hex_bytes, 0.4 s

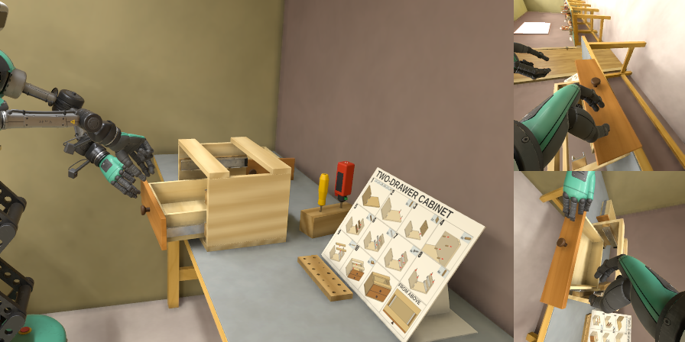R -287 422 1281, 61 79 -8, 13 0 99, 34, tips 15 22 124, 24 72 125, 6 71 125, -10 40 66, -21 39 59. L -376 555 1502, 71 65 27, -36 0 93, 34, tips 15 -22 124, 23 -71 126, 6 -71 126, -10 -40 66, -22 -38 59. Base. Camera 646, 2 30 95, 100 -5 0

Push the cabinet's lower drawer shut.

A1C7FFA875F36C65B5A52800800800800800800800800800800800800800800800800800800800800800A53800800800800800800800800800800800800800800800800800800
